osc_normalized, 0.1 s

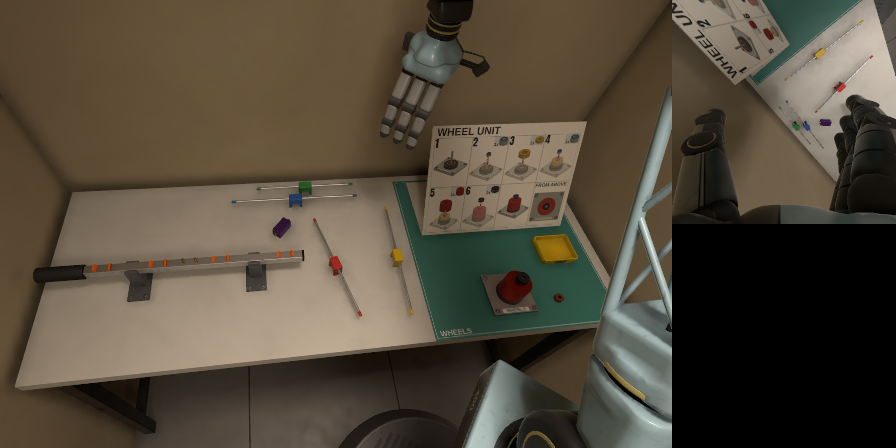R 511 -514 367, 0 0 -100, 0 100 0, 152, tips 0 -92 176, 30 90 178, 0 90 178, -30 90 178. Base. Camera 324 202 929, 25 -52 -81, -84 -53 8

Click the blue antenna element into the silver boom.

[-0.005, -0.004, -0.004, 0.000, 0.000, 0.000, -1.00, 0.000, 0.000, 0.000, 0.000, 0.000, 0.000, 0.000, 0.000, 0.000, 0.000, 0.000, 0.000, 0.040, 0.000, 0.025]
